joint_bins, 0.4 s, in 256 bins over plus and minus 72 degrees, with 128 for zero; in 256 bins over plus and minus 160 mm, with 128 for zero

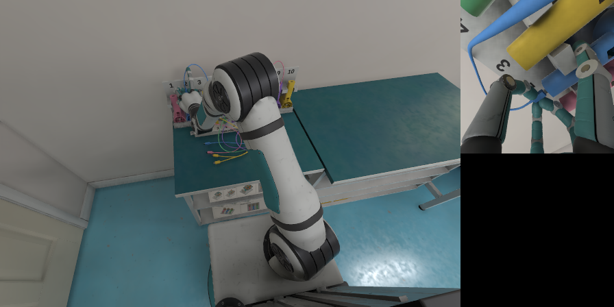R joints -22 40 108 11 -54 -94, 769 251 194, 97 23 -8, -23 97 4, 9, tips 0 -13 132, 90 -30 144, 5 11 132, -8 11 132, -89 -29 145. Torso joints 622. Base. Head -10 56. Camera 11 174 756, 55 -10 -83, -17 -99 0

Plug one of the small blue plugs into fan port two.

128 125 129 128 130 128 0 128 128 128 128 128 128 128 128 128 128 128 128 128 128 128 128 128 128 128 128 128
